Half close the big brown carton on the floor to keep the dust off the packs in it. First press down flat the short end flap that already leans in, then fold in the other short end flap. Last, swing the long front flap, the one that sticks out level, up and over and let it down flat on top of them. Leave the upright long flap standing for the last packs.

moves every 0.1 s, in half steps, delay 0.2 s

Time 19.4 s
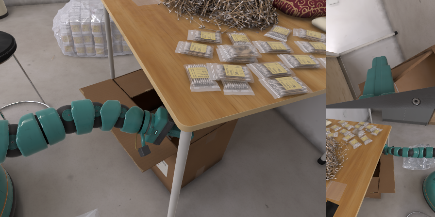C543 R531630363593536503464593502000e423604333

R476508533497482518500
R477512532497484518500
R478516530495484519500
R481520526494482518500
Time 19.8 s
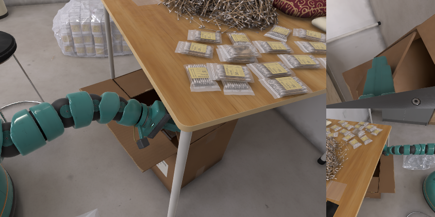C543 R526631371587548513452588494000e425598329

R483524522494482518500
R484526517493484519500
R485526518494484518500
R487526517496488512500
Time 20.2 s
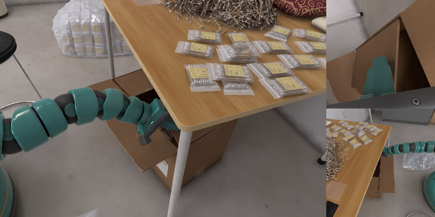C543 R522636376578560521443580483000e428594328

R490524511497494507500
R492520507
R494516506
R497512502
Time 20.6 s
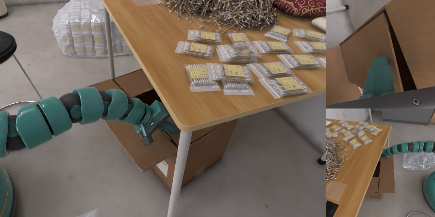C543 R519643379571566524438575477000e429594330

R498506501
R498502501
R499500503
R498500501
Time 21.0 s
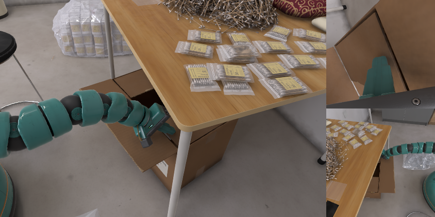C543 R519645379571566524438575477000e429595331

hold
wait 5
R501498497
hold
hold
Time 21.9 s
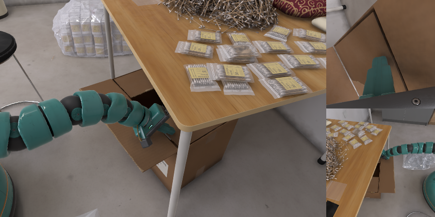C543 R519645379571566524438575477000e429595331

hold
R485472509495492496500
R466450518490486495500e489482478
R445454524483482491500e477486477
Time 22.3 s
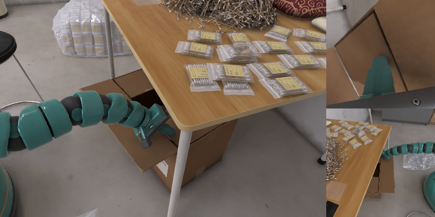C543 R519645379571566524438575476000e428594330

R427472530479478489500e467496480
R409488539478474487500e452514487
R401496541477474486500e446522493
R396502544476474484500e450516495
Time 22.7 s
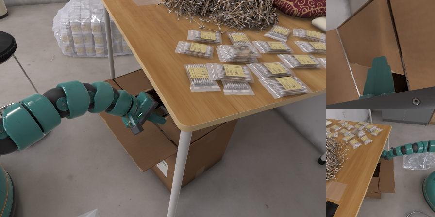C543 R506637385572564527449575458000e422593326

R394502545476474484500
R394502548475474485500
R395502547475474485500
R394502545475474485500
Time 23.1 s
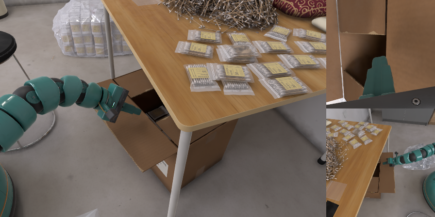C543 R487637394574561529465572440000e414595325

R394502545476474484500e463514516
R392502546476474484500e460522522
R394504545475474485500e470514528
R394502545475474485500
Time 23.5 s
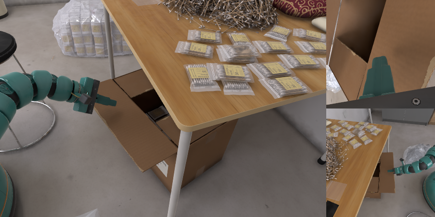C543 R465637403575557533486563423000e407596328

R395500547475474485500
R397504546475474485500
R405510541476476484500
R432530530480482486500
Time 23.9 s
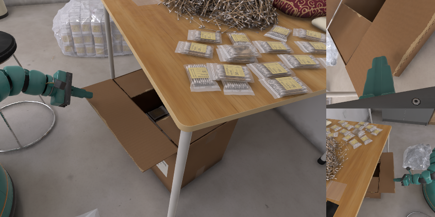C543 R442637413575555538508549413000e402597334

R461550521485486490500
R493564516490492495500
R518566515493494497500
R535552519
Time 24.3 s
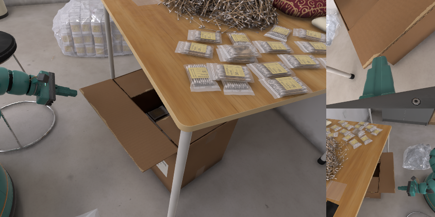C543 R428643420574553541525534409000e401599344

R547534523
R548522522500500500500
R540518520
R525512511
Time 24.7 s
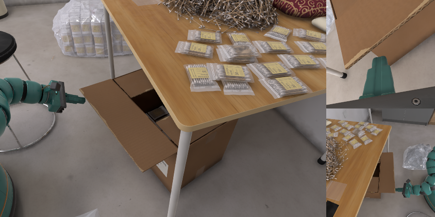C543 R435655424574553541528531409000e403603348

hold
hold
hold
hold
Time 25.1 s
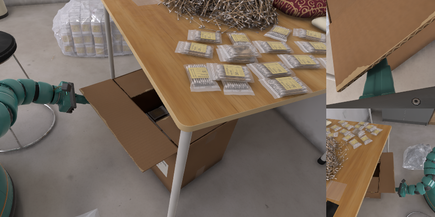C543 R440658427574553541528531409000e404604350

R502470499
R502438499500502500500
R504420502498502501500e506466494
R511416507499502503500e499478494
R523412514499504503500e497484502
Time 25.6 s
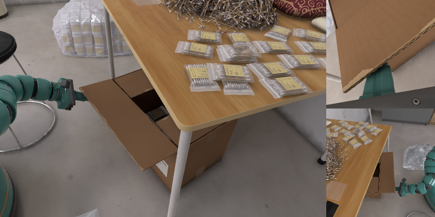C543 R440650427574553540527531409000e406599349

R533416524499504503500e505480520
R550434535498504501500
R560450545498504501500
R567474548499504503500
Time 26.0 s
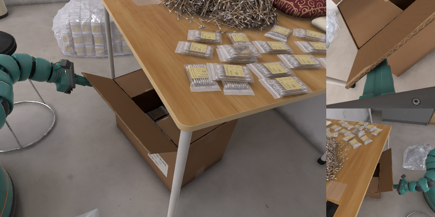C543 R444635429574556538525530408000e406596351

R571490551499504503500
R567514548498504504500
R563532546498504504500
R556546543499504505500
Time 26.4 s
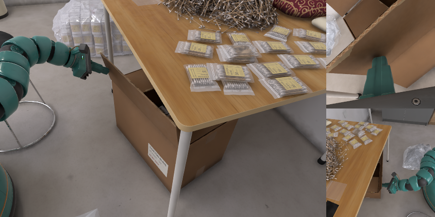C543 R458628440574558535521530407000e411591362

R551550537499506505500
R532546525
R515536514499502503500
R508524505
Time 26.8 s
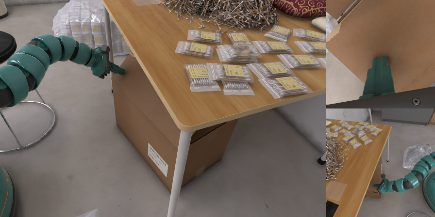C543 R472639450572562531516528405000e412594377

R504514502
R500508500
R500506500
hold
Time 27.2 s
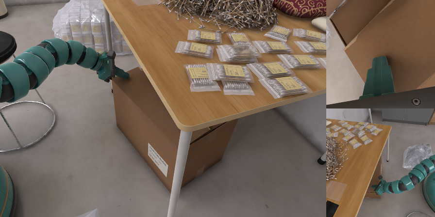C543 R474643451572563530515528405000e411595379

R500502500
hold
hold
R484476489
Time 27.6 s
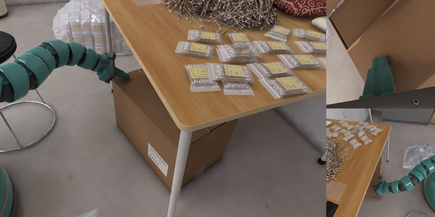C543 R474644452572562531515528405000e411596379

R469448476502502499540
R456426470501500497540
R450416467499500498540
R445414463500500500540
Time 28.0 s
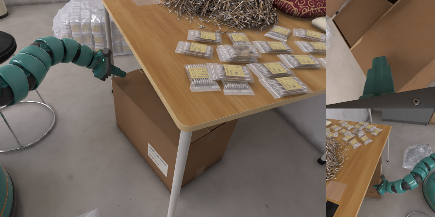C543 R468635447573562530515529405000e412592373

R447416462500500500540
R457426468500500500540
R468442477500502500540e497482488
R483466487499502498540
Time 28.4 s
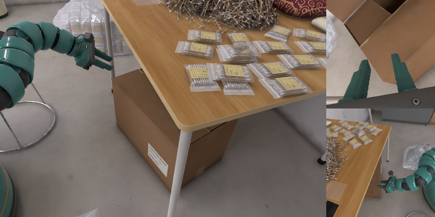C543 R458620440573562531516529405045e413586367

R492486495499500498537
R499496498500500500500
hold
hold
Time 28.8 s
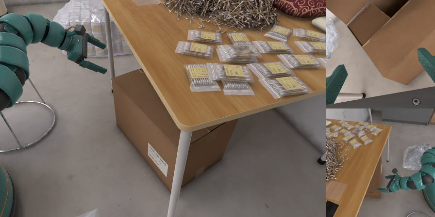C543 R455614438573561530516528405110e413584365

hold
hold
hold
hold
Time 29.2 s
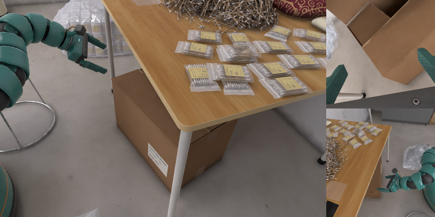C543 R455614438573561530515529405110e413584365

hold
hold
hold
hold
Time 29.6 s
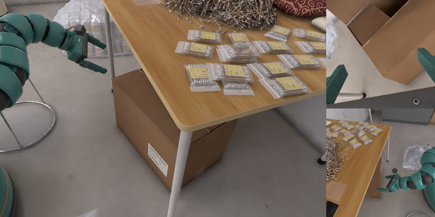C543 R455614438573561530515529405110e413584365

done
